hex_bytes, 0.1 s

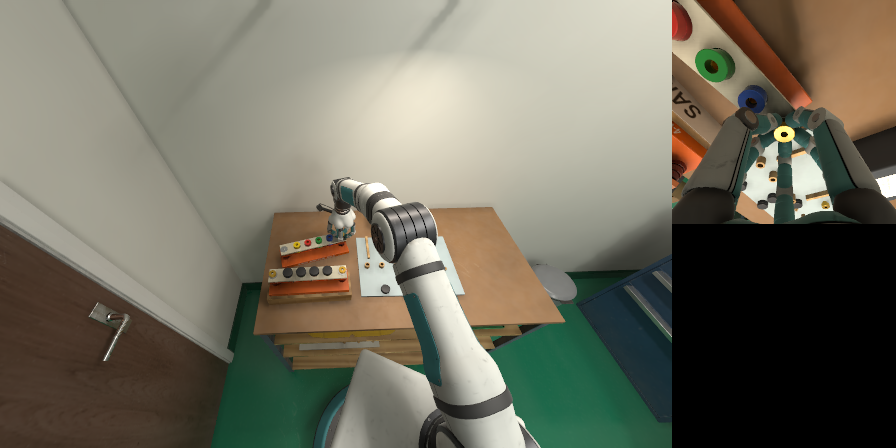R 25 798 622, 0 100 0, 98 0 20, 20, tips 0 -18 146, 17 -7 146, 12 14 146, -9 15 146, -17 -5 146. Base. Camera 1738, 0 76 65, 100 0 0

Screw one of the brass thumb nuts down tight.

800800800800800800F8580080D7F47F38027F27F07F37F280A7F17F380D7FF7F3800800800
